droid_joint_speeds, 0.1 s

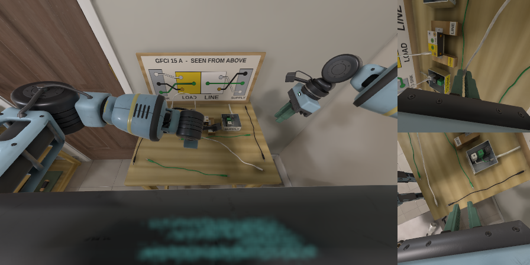R joints 100 65 -87 99 104 -77 -45, 472 -324 184, 6 33 -94, 98 -21 -1, 18. L joints 98 16 -104 110 53 -81 5, 449 16 98, 47 0 -88, -88 10 -47, 7. Torso joints 499. Base. Head -1 52. Camera 114 -1 556, 61 -1 -79, -2 -100 0

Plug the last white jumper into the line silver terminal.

[0.00, 0.00, 0.00, 0.00, 0.00, 0.00, 0.00, 0.84, -0.20, 0.19, 0.18, -0.02, -0.43, 0.40, 0.39, 1.00, 0.000, 0.000, 0.000, 0.00, 0.00, 0.00]
